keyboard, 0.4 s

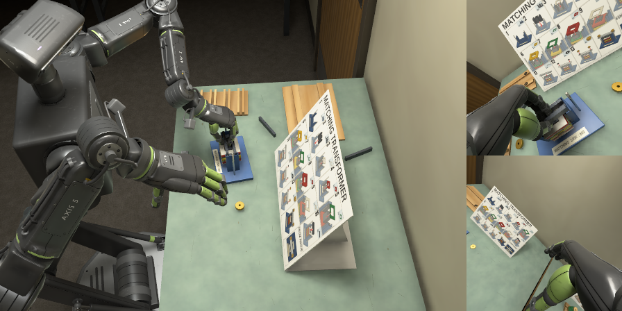R -130 735 522, 0 100 0, 98 0 22, 96, tips 15 -12 123, 21 106 124, 4 106 125, -13 107 122, -28 104 102. L -95 1130 1003, 4 100 -5, -99 4 -11, 4, tips 15 -36 125, 24 -55 125, 6 -54 126, -10 -43 56, -22 -42 51. Base. Camera 1234, -5 77 64, 100 6 0

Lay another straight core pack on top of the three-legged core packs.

L> a1 f1 x4 thumb 0 8 3 index 1 -3 1 middle 1 -4 2
